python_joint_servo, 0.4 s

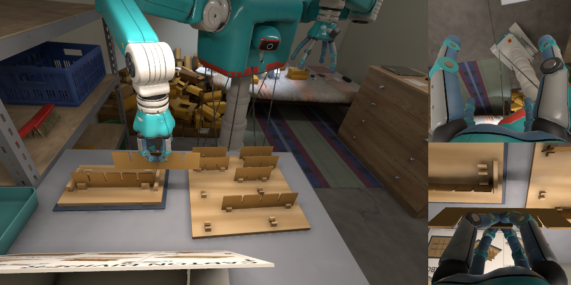R joints 5 104 -27 89 106 -68 -16, 318 -649 149, -1 0 -100, 99 17 -1, 2, tips 0 -8 122, 8 0 122, 0 7 122, -7 0 122. L joints 99 15 -63 90 -83 99 6, 348 -67 300, 0 0 -100, 0 -100 0, 126, tips 0 73 123, 73 0 123, 0 -73 123, -73 0 123. Torso joints 481. Base. Camera 684 -837 486, -57 58 -58, 66 74 9
right.servo_j([0.081, 1.815, -0.468, 1.547, 1.842, -1.191, -0.285])
right.gripper.move(0.002)
right.move_thumb(0.000, -0.008, 0.122)
right.move_index(0.008, 0.000, 0.122)
right.move_middle(0.000, 0.007, 0.122)
right.move_ring(-0.007, 0.000, 0.122)
left.servo_j([1.729, 0.253, -1.100, 1.563, -1.447, 1.733, 0.104])
left.gripper.move(0.126)
left.move_thumb(0.000, 0.073, 0.123)
left.move_index(0.073, 0.000, 0.123)
left.move_middle(0.000, -0.073, 0.123)
left.move_ring(-0.073, 0.000, 0.123)
torso.move(0.481)
base.move(0.000, 0.000, 0.000)

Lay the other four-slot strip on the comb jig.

right.servo_j([-0.119, 2.128, -0.790, 1.573, 2.370, -0.824, -0.722])
right.gripper.move(0.000)
right.move_thumb(0.000, 0.005, 0.114)
right.move_index(-0.012, 0.000, 0.108)
right.move_middle(0.000, -0.012, 0.108)
right.move_ring(0.013, 0.000, 0.108)
left.servo_j([1.729, 0.252, -1.101, 1.563, -1.448, 1.732, 0.105])
